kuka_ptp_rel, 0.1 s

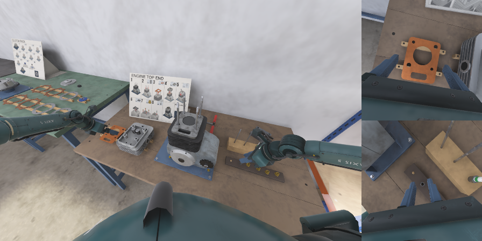R joints 86 88 -121 121 -114 36 8, 365 -345 69, 35 23 -91, 55 -84 0, 29. L joints 87 42 -127 58 -52 29 -31, 638 351 61, 45 -22 -87, -47 -88 -1, 110. Torso joints 348. Base. Head -7 43. Camera 112 -10 581, 73 -9 -68, -13 -99 0

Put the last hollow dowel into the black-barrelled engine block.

R: PTP_REL {A1 -0.85, A2 -0.74, A3 -0.41, A4 -0.75, A5 -0.92, A6 -1.19, A7 0.73}
L: PTP_REL {A1 -0.01, A2 -0.04, A3 0.00, A4 -0.05, A5 0.00, A6 0.03, A7 0.01}
